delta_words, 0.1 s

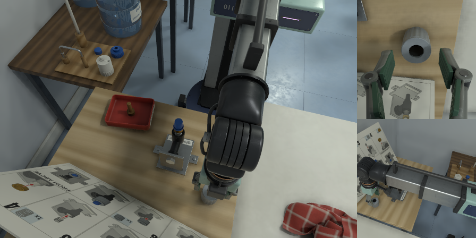R 88 550 162, 0 100 0, 96 0 -27, 58. Camera 617, 1 84 54, 100 -2 0

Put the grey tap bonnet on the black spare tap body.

R left 1 down 4 near 1
